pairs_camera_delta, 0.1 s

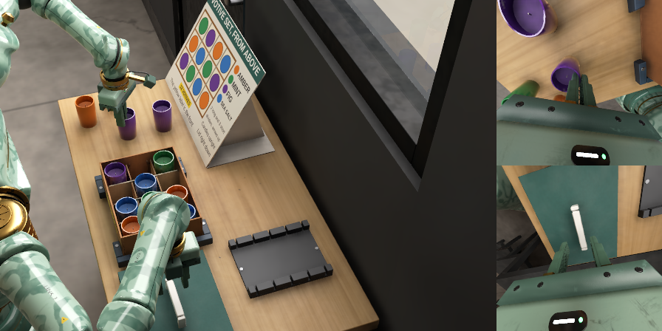R -150 234 1369, -1 70 71, 94 -23 24, 40. L -321 -115 1767, -1 70 71, -31 68 -67, 4. Base. Camera 1258, 2 -70 -71

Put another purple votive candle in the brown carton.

L: position x=+0 y=+0 z=+0 rotation rx=+0.1 ry=+0.0 rz=+0.0 grip=-4
